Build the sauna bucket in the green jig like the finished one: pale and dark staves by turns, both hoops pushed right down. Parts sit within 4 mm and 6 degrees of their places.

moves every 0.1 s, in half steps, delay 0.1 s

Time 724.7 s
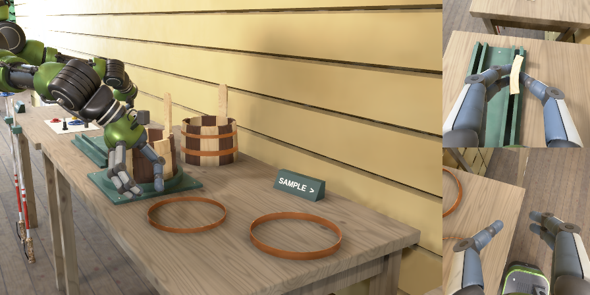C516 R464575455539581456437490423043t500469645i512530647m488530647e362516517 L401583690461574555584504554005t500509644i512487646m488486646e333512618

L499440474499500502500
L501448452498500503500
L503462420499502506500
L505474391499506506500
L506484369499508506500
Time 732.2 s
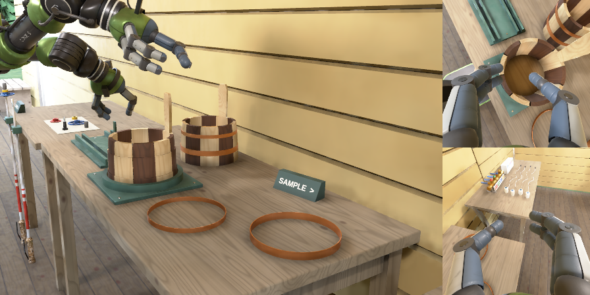C516 R479515445564546438433493426043t500469645i512530647m488530647e365516514 L427562572507581558600493499043t500530645i512470647m488470646e335511589

hold
B500497500
B500492500
B500485500
B499479499
B499473499
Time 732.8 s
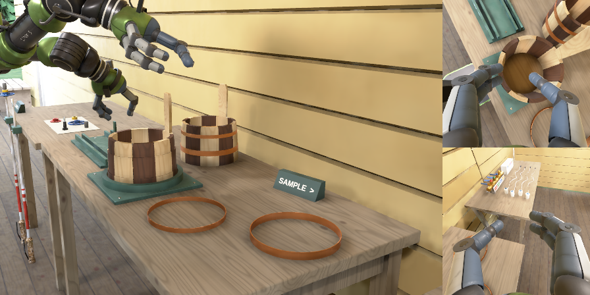C516 R481514441564546438433493426043t500469645i512530647m488530647e368516509 L429562568507581558600493499043t500530645i512470647m488470646e337511584

B499468499
B499463499
B499458499
B499454499
B499450498
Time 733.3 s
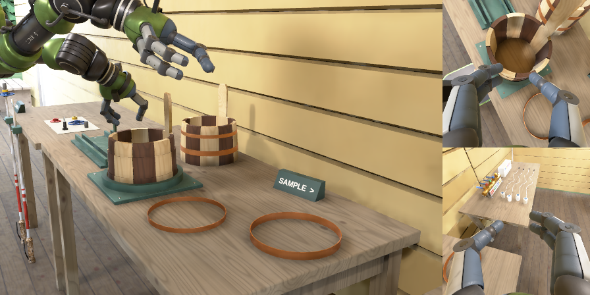C516 R490514424564546438433493426043t500469645i512530647m488530647e376516496 L439562552507581558600493498043t500530645i512470647m488470646e345511571

R497500498 B499446498
B499443498
R497500498 B499441498
B498439498
B498437498
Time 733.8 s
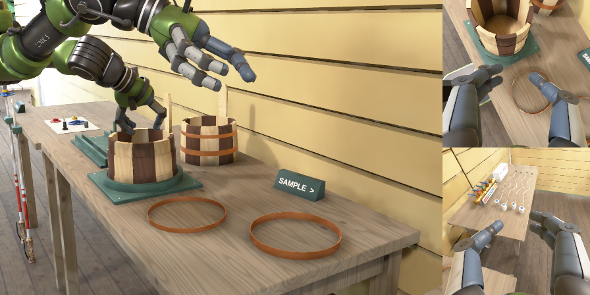C516 R504515397563546438432493427043t500469645i512530647m488530647e390516471 L454562525507581558600493497043t500530645i512470647m488470646e360511546

B498437498
B499437498
B499438499
B499438499
B498440498
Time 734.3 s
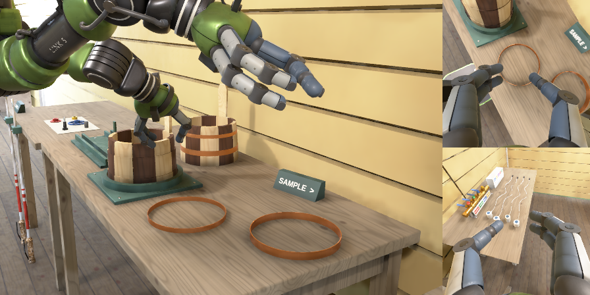C516 R522515364563546437432493427043t500469645i512530647m488530647e410516436 L473562492508581558600493497043t500530645i512470647m488470646e380511511

B498443498
B499446498
B499449498
B499452499
B499457499
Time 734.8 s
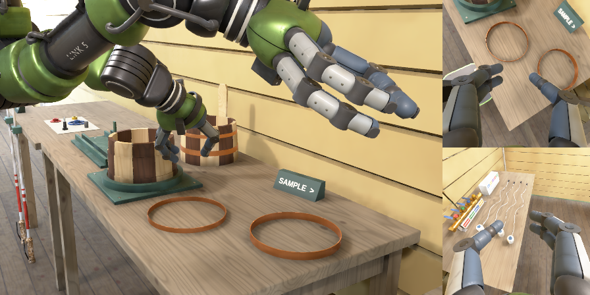C516 R534515340562546437431493428043t500469645i512530647m488530647e421516415 L485562469508581558600493496043t500530645i512470647m488470646e392511490

B499462499
B499467499
B500472499
B500478499
B499484499
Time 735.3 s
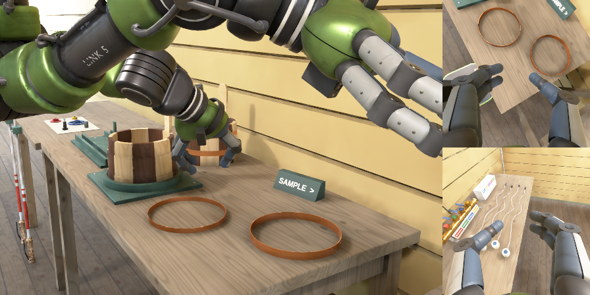C516 R542515324562546437431493428043t500469645i512530647m488530647e430516398 L495562452508581558600493496043t500530645i512470647m488470646e402511473

B499490500
hold
hold
hold
hold
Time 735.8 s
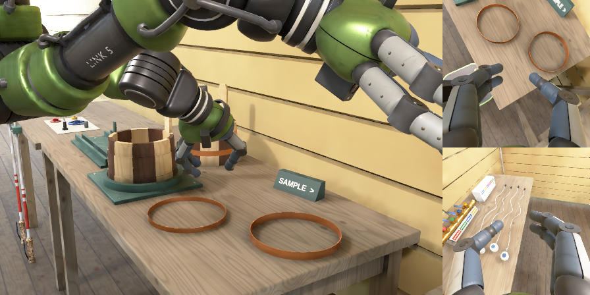C516 R544515321562546436431493428043t500469645i512530647m488530647e432516394 L496562450508581558600493496043t500530645i512470647m488470646e404511469

hold
hold
hold
hold
hold
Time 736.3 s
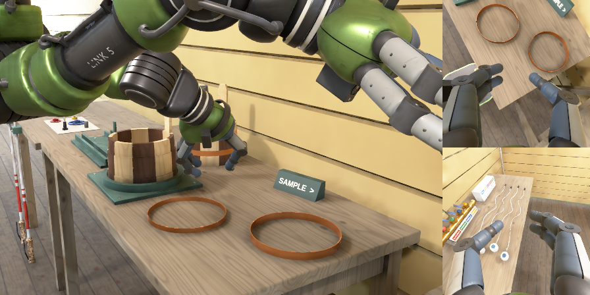C516 R544515321562546437431493428043t500469645i512530647m488530647e433516394 L496562449508581558600493496043t500530645i512470647m488470646e404511469

hold
R496500502 L497502501
R497510501e501512498 L498510499e501510498
R498524499e501526498 L498524499e501526498
R498540499e501542498 L497540501e500542500
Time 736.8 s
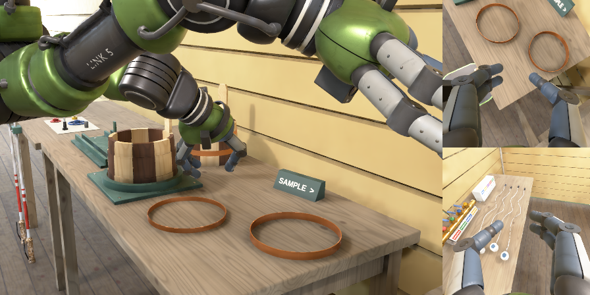C516 R544516321562546436431493428043t500469645i512530647m488530647e433517394 L496563449508581558600493496043t500530645i512470647m488470646e404511469

R497552501e500550500 L497552501e500548500
R497560501e497552501 L497560501e501552498
R496560502e497552501 L497560501e501552498
R496554500e500552500 L497556501e501552498
R496550500e500552500 L497550501e500552500
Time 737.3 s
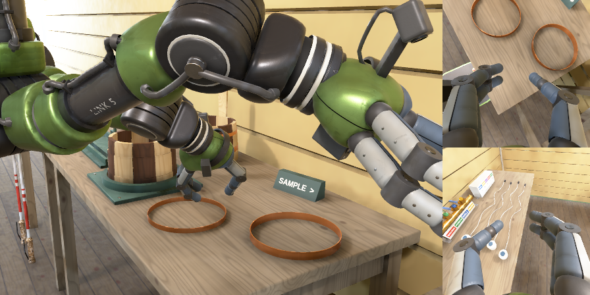C516 R544528321562546436431493428043t500469645i512530647m488530647e432527394 L496575449508581558600493496043t500530645i512470647m488470646e404521469

R497548501e501552498 L497550501e500552500
R497548501e501552498 L497550501e500552500
R497548501e501552498 L497550501e500552500
R497550501e500552500 L497550501e500552500
R496548502e500552500 L497548501e500552500
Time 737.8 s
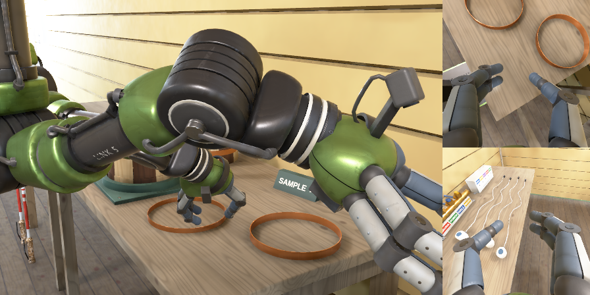C516 R544540321562546436431493428043t500469645i512530647m488530647e432538394 L496587449508581558600493496043t500530645i512470647m488470646e404533469

R496550502e500552500 L497550501e500552500
R497548501e501552498 L497548501e500552500
R497548501e501552498 L497548501e500552500
R497540501e504552498 L497540501e500552500
R497528501e504544498 L497530501e500544500
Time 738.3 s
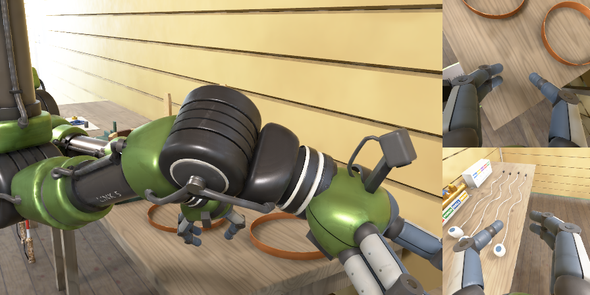C516 R544551321562546436431493428043t500469645i512530647m488530647e432550394 L496598449508581558600493496043t500530645i512470647m488470646e404544469

R497514501
hold
hold
hold
hold
R494500518494488510500 L503504511490488489500
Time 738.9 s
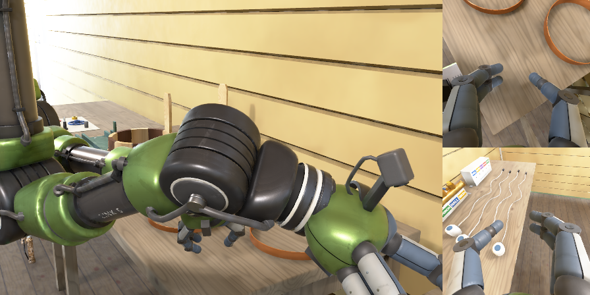C516 R544554321562546436431493428043t500469645i512530647m488530647e433555394 L496601449508581558600493496043t500530645i512470647m488470646e404550469

R492502537489476522500 L506508522478474475500
R491502558479464532500 L512510535463456464500
R489504568470454538500 L516508540451444457500
R487504576462446540500 L519506542442432456500
R488504579458440540500 L522504541437426458500
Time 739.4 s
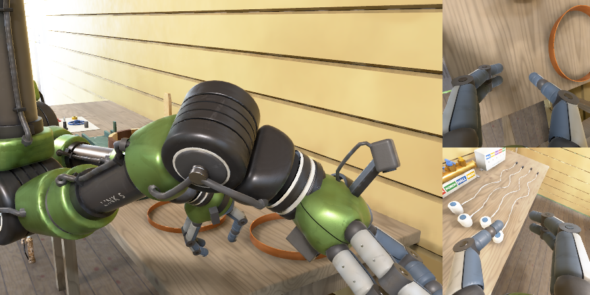C516 R543555331566550444453471417043t500469645i512530647m488530647e433555394 L499603455513590541593475526043t500530645i512470647m488470646e402551473

R488502582452436537500 L522500541436422459500
R488500582450432533500 L522500541436418462500
R488500582448430529500 L521498538437416465500
R488498579446430524500 L521498538437414465500
R490498575445428518500 L521498538439412466500
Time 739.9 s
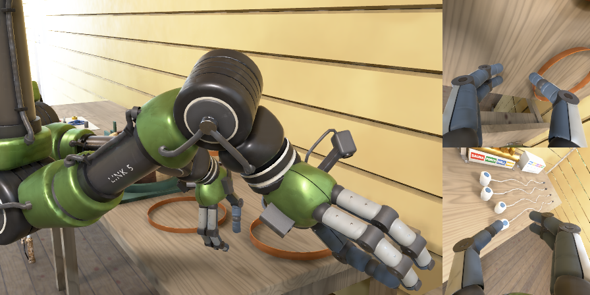C516 R541555351578550463511431429043t500469645i512530647m488530647e431555394 L505603463529596503544484588043t500530645i512470647m488470646e400552479

R491496574445426514500 L520498540441410467500
R493496575446426512500 L521498538443408471500
R494496573445426509500 L521496538444408473500
R494496573447424508500 L523496539445406474500
R495498571446424505500 L522496541447404475500
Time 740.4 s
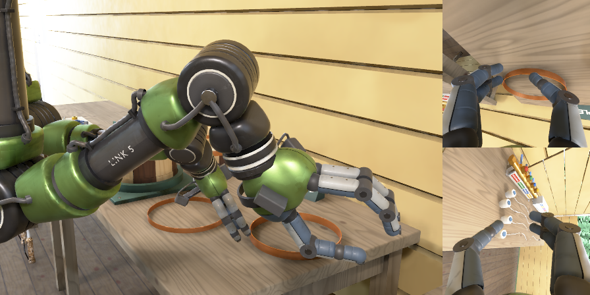C516 R540555366587547487543414474043t500469645i512530647m488530647e429555395 L510603471551586492483519597043t500530645i512470647m488470646e401552481

R495498571446424505500 L522496541451404477500
R496500570447424503500 L521494538452402478500
R496502570448422501500 L523494539454402479500
R498504569447422499500 L523492539454400479500
R498504569448422497500 L524492542456398481500
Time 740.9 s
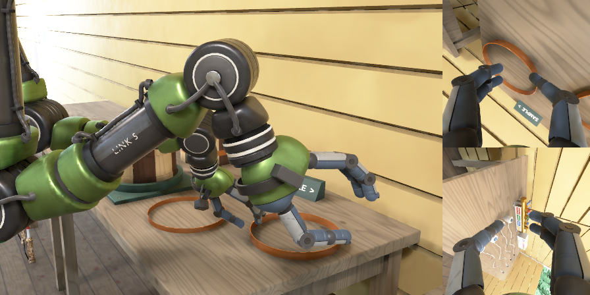C516 R539555382584551518543417536043t500469645i512530647m488530647e427555394 L516602479567574506433556549043t500530645i512470647m488470646e405551483

R498504569449422495500 L524490542457398482500
R500506570450422494500 L524488542458398480500
R500508570450422494500 L522490541460398481500
R501510573450420491500 L525488540461396479500
R502512574451420489500 L525488540461396479500
